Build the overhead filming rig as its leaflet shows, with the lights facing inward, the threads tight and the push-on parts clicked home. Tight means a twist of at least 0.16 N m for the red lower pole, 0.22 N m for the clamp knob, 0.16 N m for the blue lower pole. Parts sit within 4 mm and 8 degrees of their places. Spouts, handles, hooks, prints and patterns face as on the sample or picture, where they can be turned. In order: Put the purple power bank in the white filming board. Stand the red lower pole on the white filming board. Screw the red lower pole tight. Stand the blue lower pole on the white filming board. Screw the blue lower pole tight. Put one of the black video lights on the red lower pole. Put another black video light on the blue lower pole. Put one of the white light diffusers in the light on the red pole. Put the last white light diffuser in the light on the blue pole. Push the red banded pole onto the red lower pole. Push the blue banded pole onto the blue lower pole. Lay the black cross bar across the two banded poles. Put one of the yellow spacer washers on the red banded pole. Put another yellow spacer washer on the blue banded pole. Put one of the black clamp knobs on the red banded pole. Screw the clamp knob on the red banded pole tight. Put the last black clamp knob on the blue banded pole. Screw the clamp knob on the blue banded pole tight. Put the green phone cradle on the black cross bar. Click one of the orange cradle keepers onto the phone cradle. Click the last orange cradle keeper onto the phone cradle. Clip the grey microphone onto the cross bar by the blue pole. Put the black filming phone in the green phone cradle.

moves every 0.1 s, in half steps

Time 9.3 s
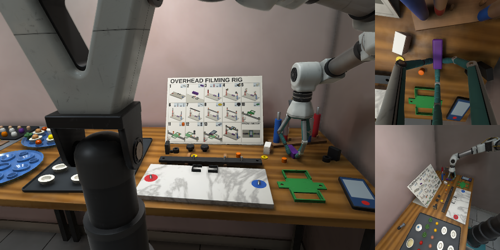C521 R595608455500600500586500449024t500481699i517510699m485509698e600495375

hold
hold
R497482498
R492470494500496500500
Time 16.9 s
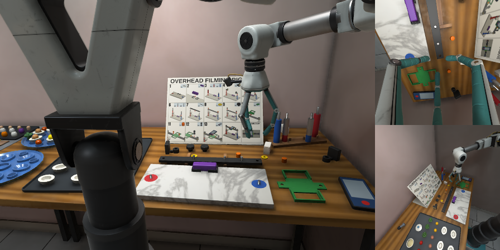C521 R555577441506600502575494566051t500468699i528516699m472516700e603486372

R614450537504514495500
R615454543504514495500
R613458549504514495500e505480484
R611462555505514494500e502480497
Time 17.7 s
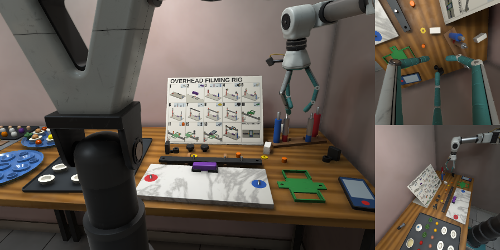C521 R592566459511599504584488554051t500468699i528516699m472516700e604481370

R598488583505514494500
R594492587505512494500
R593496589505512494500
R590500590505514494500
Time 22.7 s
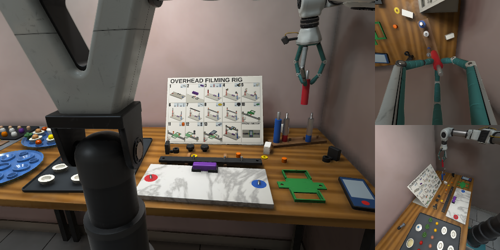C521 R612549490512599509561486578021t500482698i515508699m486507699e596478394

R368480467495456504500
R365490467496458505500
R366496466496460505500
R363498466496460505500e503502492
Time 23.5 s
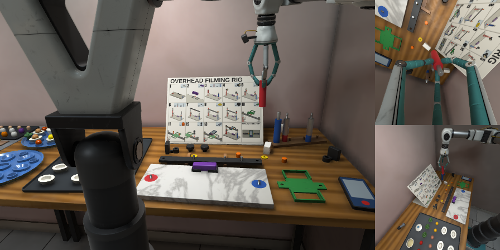C521 R567547480504600509517490598021t500482698i515508699m486507699e597479391

R369508455499460504500
R371510452499460504500
R375514447499458504500
R376518443499458504500
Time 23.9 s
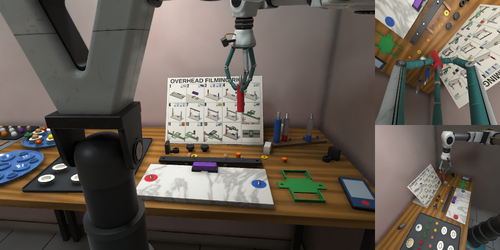C521 R545549473500600509494491599021t500482698i515508699m486507699e596481394

R379524438500458503500e492510514
R382526435500460503500
R384530431502460504500
R386534428502460504500
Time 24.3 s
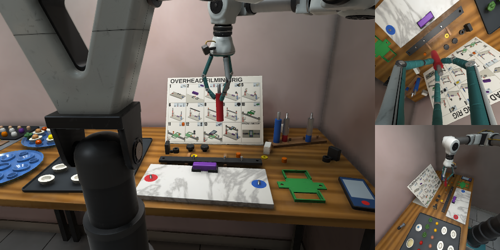C521 R524554462496599510470490595021t500482698i515508699m486507699e594483398

R389538425502460504500
R391538422502460504500
R393538423502460504500
R391538422502460504500
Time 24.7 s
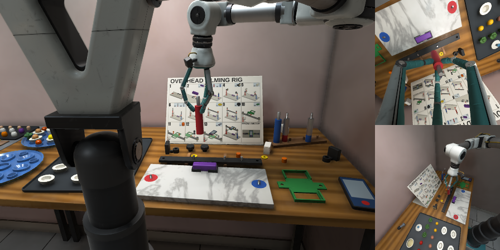C521 R505561450492599510449487585021t500482698i515508699m486507699e590488403

R391538422503460502500
R390538423505460504500
R392540425505460504500
R393540423505460504500
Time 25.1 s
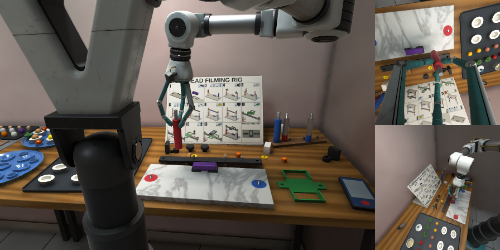C521 R486568437488599510430485570021t500482698i515508699m486507699e581495412

R394540424505462504500
R399538428506464502500
R418534442506470502500
R443526460503478502500
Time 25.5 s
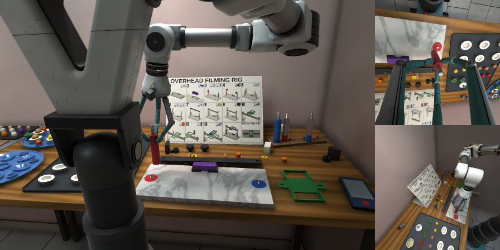C521 R469575426485598510417482553021t500482698i515508699m487507699e569503422

R469514477
R487504488
hold
hold
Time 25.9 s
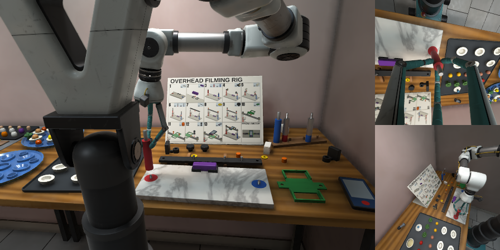C521 R466577423483598510415481549021t500482698i515508699m487507699e566505423

R498498499
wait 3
R500502500
hold
hold
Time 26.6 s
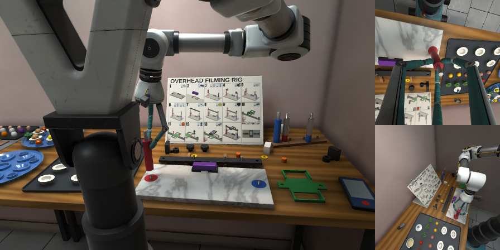C521 R466577423483598510415481549021t500482698i515508699m487507699e566505423

hold
R497508500
R497520500
R497528500502500501500
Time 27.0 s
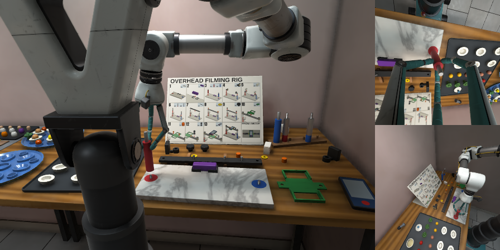C521 R466579424483598510415481549021t500482698i515508699m487507699e566506422

R497530500
R497528500i483492494
R498522499
R498514499
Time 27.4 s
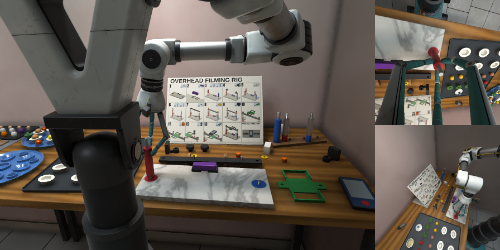C521 R466584424483598510415480549021t500482698i515508699m486507699e567508421

hold
hold
hold
R498498499500498497500t500505499i491495497m508495497
R496498499498496496500t500501500i500500501m500500501
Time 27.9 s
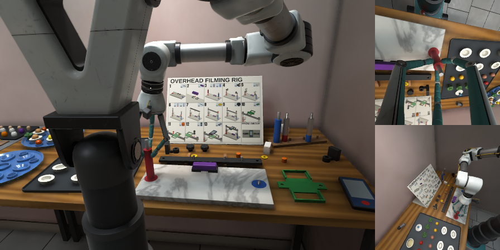C521 R466585424483598510415480548021t500482698i515509699m486507699e566509421

R494498501496492489500t500499500i501500500m499500500
R494500501495488484500t500499500i501501500m499501500
R492500501493484480500t500498499i502501499m499501499
R492498501491480478500t500497500m498501500
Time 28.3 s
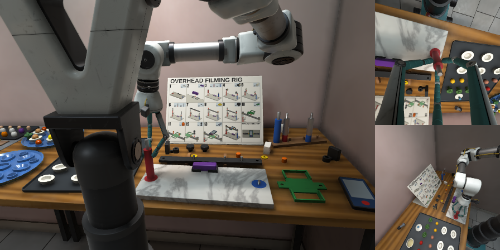C521 R466585424490599506411488543025t500480698i517510699m484508699e561508425

R492498501490482480500t500498500i502501500m498501500
R493498500492484484500t500499501i502501500m496503500
R496498499496490489500t500499501
Rt500499501i502501501
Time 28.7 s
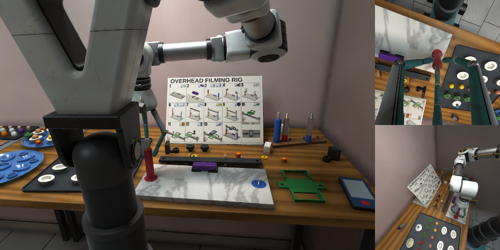C521 R466585424499600501406499535032t500478699i519511699m481511699e554506431

R498498499m499501500
Rt500499500
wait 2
R497498498500502500500t500505500i495497499m504498500
R497498498500504500500t500504500
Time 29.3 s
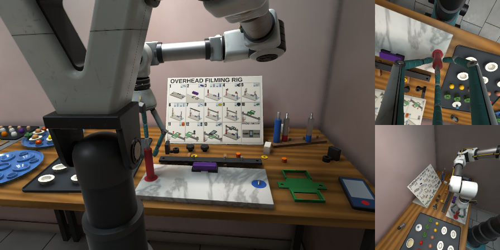C521 R466585424500600500406500535029t500479699i518511699m482511699e553506431

R497500498500508500500t500504500i495497500m504498500
R498500499500512500500t500505500i496498500m504498500
R498498499500524500500t500501500i501500500m504498500
R498498499500538500500t500499500i501500500m504498500
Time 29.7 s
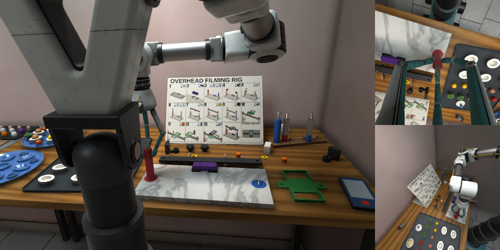C521 R466585424500600500410500544024t500481700i517509700m486509700e554507431

R498500499500562500500t500503499i495498499m502498499
R497500498500584500500t500509497i489494497m506495497
R497498498500608500500t500511497i488494496m508493496
R497498498500622500500t500511497i487493496m510492496
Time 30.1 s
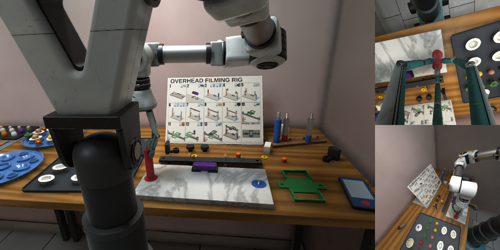C521 R466585424500600500443500582021t500482699i515509699m486508699e554511428

R498498499501632498500i489493496
R497498498503634500500e503550470
R497498498503636500500
R496498499502636501500t500512497i488492496m511492496
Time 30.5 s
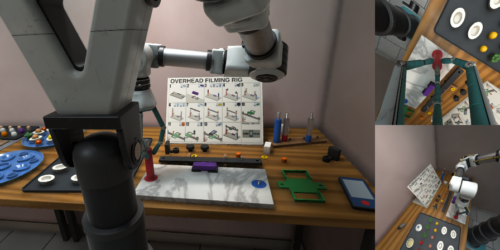C521 R466585424501600500508500600021t500482699i515509699m486508699e554519424

R496498499502636501500t500513496i487491495m513491495
R496498499502636501500t500514496i486490494m515490494e501526478
R496498499500636500500t500515495i485489493m516490493e504508491
R494498501500636500500e504502495
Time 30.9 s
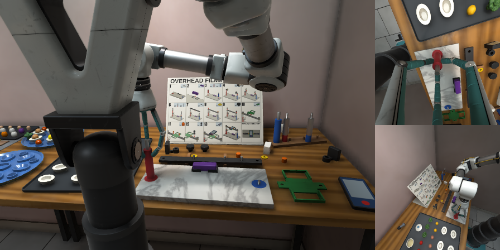C521 R466585424500600500577500564020t500483699i514509699m486508699e553525420

R496498502502636501500e506496499
R496498502503636500500t500514496i485488494m516489493e504500498
R496498502503636500500e506496499
R496498502502636501500e503494500
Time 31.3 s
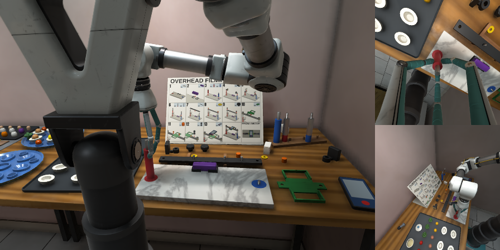C521 R466585423500600500598500479020t500483699i514509699m486508699e553525420

R496498502502636501500e505500496
R496498502502636501500e504494501
R498498503500636500500e504500498
R498498503500636500500e506496499
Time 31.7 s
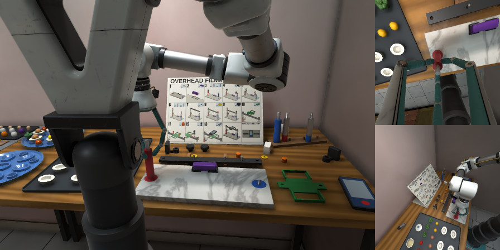C521 R466586424500600500553500415020t500484699i515509699m486509699e553525420

R499498502500636500500e506496499
R499498502503636500500i485486493m516488493e504498498
R499498502501636498500e504494501
R499498502501636498500e504498498
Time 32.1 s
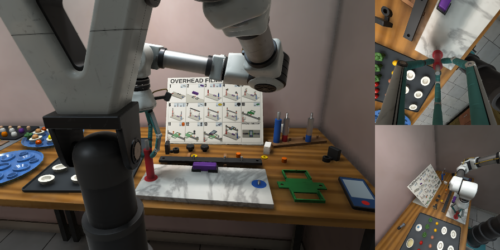C521 R465586424500600500477500403020t500483699i515508699m487509699e553525420

R499498502500636500500e506496499
R499498502502636501500
R500498500502636501500
R500498500501634498500i483488493m514487494e497542468
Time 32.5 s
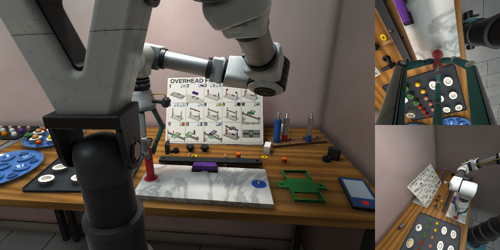C521 R465586424500600500414500449020t500483699i516508699m488509699e553528418

R500498500501618498500
R498498499501598498500t500512497i484489494m511488495
R498498499500562500500t500510497i486490495m510489496
R498498499500532500500t500510497i488492495m508490496
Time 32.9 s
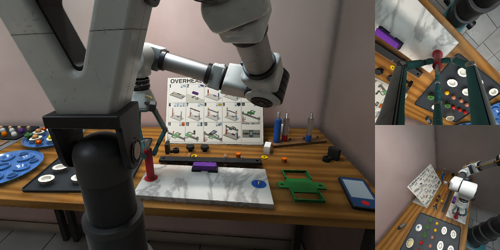C521 R465586424500600500400500499021t500482699i516508699m487508699e551534414

hold
hold
hold
R498498499500494500500t500508498i491494497m506493497
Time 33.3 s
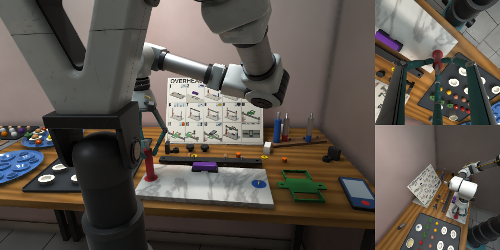C521 R466586424500600500400500502021t500482699i516508699m487508699e551535413

R498498499500484500500t500503499i497498499m502498499
R498498499500458500500t500499500i501500500m499500500
R498498499500430500500t500499500i501500500m499500500
R498498499500402500500t500498500i502500500m499501500
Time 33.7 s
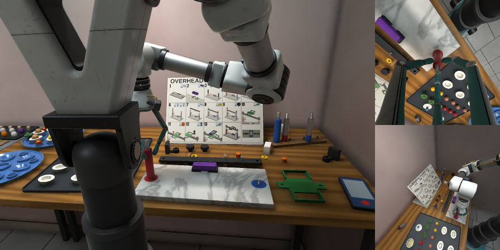C521 R466586424500600500403500474025t500481700i517510700m485509699e551532415

R498498499500384500500t500497500i502500500m498502500
R497498498500372500500t500496500i504502500m496503500
R497498498500368500500t500497500m495502500e513442537
R497498498500366500500i501501500
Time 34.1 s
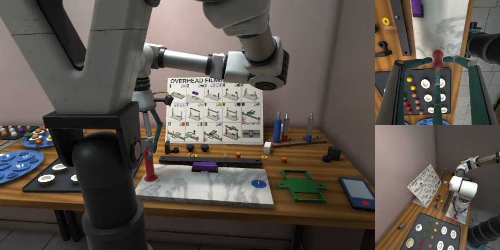C521 R466586424500600500446500416034t500477700i521512700m481512699e553524421

R498498499500366500500
R500498497498366499500
R500498497500366497500
R497498498500366500500
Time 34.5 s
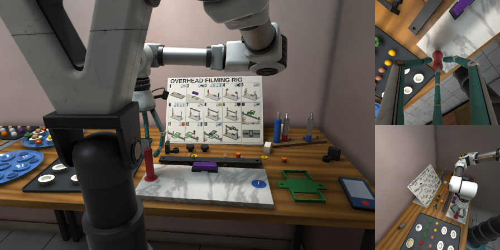C521 R466586424500600500512500401034t500477700i521511700m480512699e554515426

R497498498500366500500
R497498498498366499500
R498498499498366499500
R498498499498366499500e499450522
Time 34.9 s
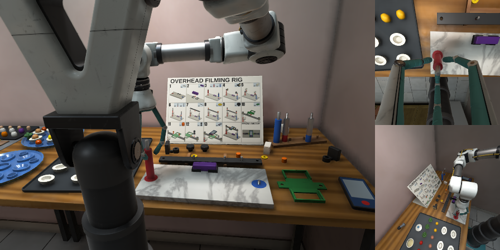C521 R466586424501600500585499447034t500477700i521511700m480512699e553508431

R498498499500366500500
R498498499500366500500
R497498498500366500500
R498498499498366499500
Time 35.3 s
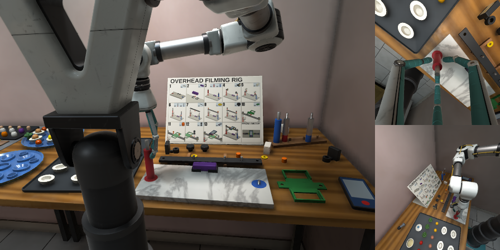C521 R466585424500600501597499523034t500477700i521511700m480512699e552500434

R498498499498366499500
R498500499498366499500e495452516
R497500498500366500500
R498498499500366500500
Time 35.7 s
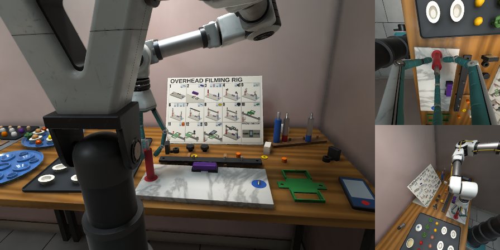C521 R466586424500600501552499585034t500477700i521511700m480512699e550492437

R497498498498366499500
R498498499498366499500
R497498498498366499500
R498498499498366499500
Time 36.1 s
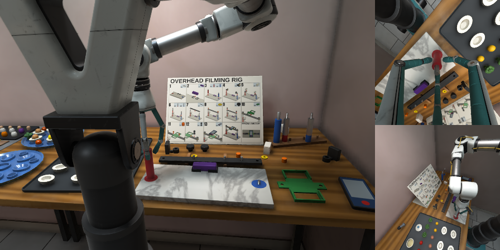C521 R466586424500600500476500597034t500477700i521511700m480512699e548485440

R498498499500366500500
R498498499500366500500
R498498499500370500500
R497498498498384499500e487464508
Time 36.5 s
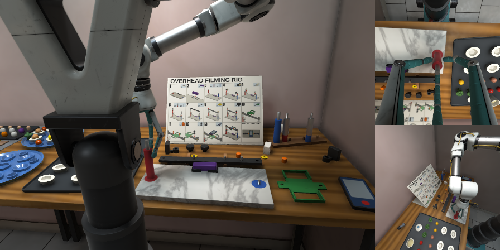C521 R466586424500600500415500553034t500477700i521511700m480512699e546479441

R498498499500404497500
R497498498501438498500
R497498498500470500500
hold
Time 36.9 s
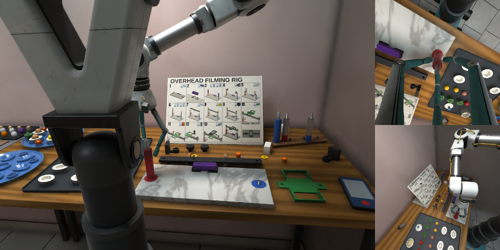C521 R465585424500600500402500520034t500477700i521511700m480512699e543475442

hold
hold
hold
R498500499500502500500t500505500i495498500m504498500
R498500499500504500500
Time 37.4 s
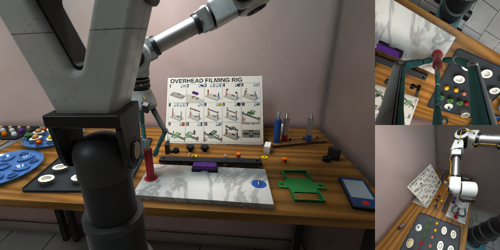C521 R466586424500600500402500520029t500480700i518510700m482511699e543475442

R498498499500508500500t500505500i495497500m504498500
R498498499500512500500t500505500i495497500m504498500
R497498498501522498500t500501500i499499500
R497498498501538498500t500500499m504498500
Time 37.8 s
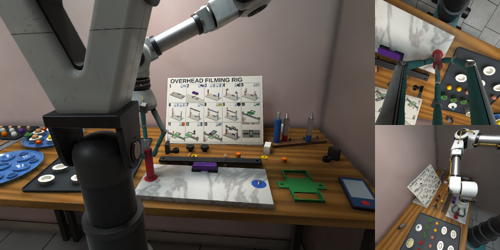C521 R466585424500600500404500529024t500481700i517509701m486509699e544476442

R497498498500562500500i499500499m504497500
R497500498500586500500t500506499i493497498m503498499
R498500499500608500500t500512497i487494496m508494496
R498500499502622501500t500513496i486492495m510492495
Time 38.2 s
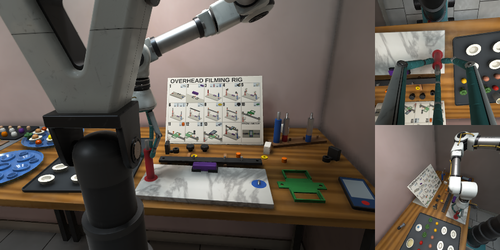C521 R466586424501600500431501573021t500482700i515509700m487509699e545480441

R498498499502630501500i487491495m511490495
R497498498502634501500t500512496m511490495e520534487
R496498499500634500500t500513496i486491495m512490495
R496498499500636500500m513489495
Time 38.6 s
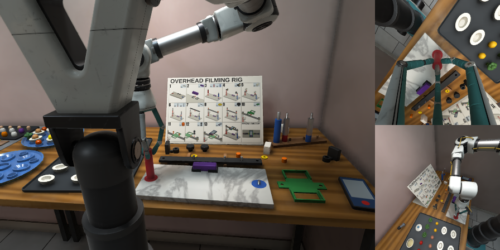C521 R466586424500600500502500600020t500482699i514509700m487508699e548486439

R496498499500636500500t500515496i485489494m515488494
R496498499503636500500i485489494m516488493
R496498499503634500500t500515495
R496498499503634500500
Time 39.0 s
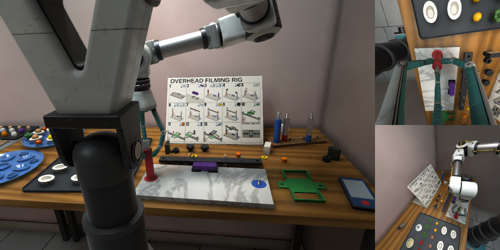C521 R466586424501600500573499568020t500483699i514509700m487508699e550493437

R496498499502636501500
R496498502502636501500e517538480
R496498502502636501500
R496498502502636501500i485488494m516487493
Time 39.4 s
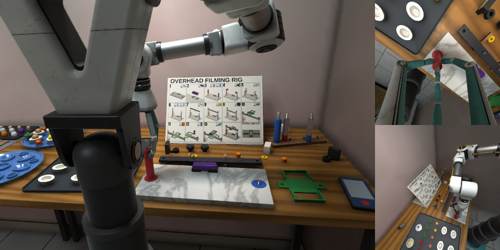C521 R466586424500600500600500495020t500483699i514509700m487509699e552500434

R496498502502636501500
R496498502503636500500
R496498502501634498500i486487494m516486493
R496498502501634498500
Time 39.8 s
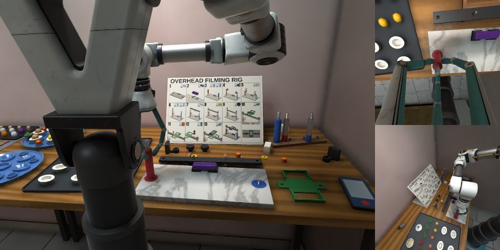C521 R466586423500600500574500432020t500483699i514509700m487509699e553508430

R498498503502636501500
R498498503502636501500e507542473
R498498503503636500500
R498498503501636498500
